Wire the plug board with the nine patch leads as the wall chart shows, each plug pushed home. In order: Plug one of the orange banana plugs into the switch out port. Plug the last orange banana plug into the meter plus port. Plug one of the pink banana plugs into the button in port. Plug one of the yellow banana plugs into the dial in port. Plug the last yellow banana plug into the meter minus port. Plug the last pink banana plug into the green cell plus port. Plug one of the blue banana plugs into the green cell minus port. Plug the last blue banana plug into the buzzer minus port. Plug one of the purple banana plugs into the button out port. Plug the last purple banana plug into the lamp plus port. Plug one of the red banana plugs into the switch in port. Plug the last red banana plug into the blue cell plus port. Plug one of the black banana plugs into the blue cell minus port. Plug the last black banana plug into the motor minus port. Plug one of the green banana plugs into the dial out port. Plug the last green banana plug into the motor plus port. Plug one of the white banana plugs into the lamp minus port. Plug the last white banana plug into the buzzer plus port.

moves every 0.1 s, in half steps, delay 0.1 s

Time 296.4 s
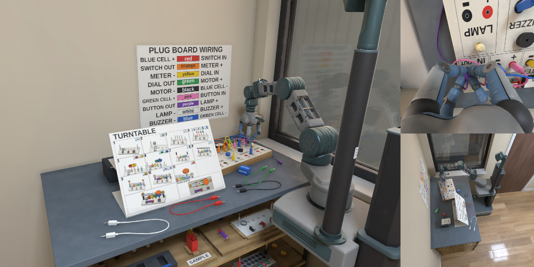C519 R570639627500600500403500523013t500484655i515500655m500516655r484500656e599557563

R500496500t500497501i505500501m500510502r490500501
Ri501500500
R500496500i498500500m500501500r499500500
R500494500t500506497i490500496m500488496r512500496
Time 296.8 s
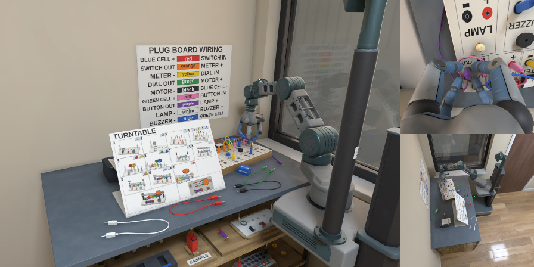C519 R570639627500600500403500523034t500475657i526500657m500528658r471500657e599557563

R500488500t500501500i499500500m500497500r504500500
R500480500t500505499i494500498m500493498r506500498
R500462500t500497501i504500501m500503501r497500501
R500444500t500498501i503500502m500502501r498500501
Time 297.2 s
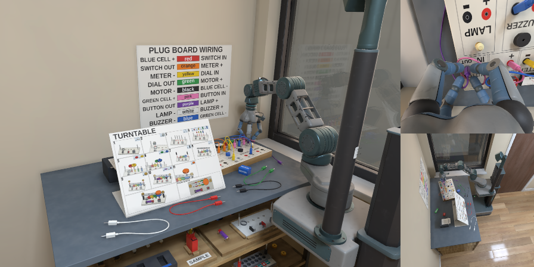C519 R570636627500600500403500523026t500478657i521500656m500522656r477500656e599556562

R500422500503500501500i504500502
R500406500r499500501
R500400500503500501500
R499408498503500501500
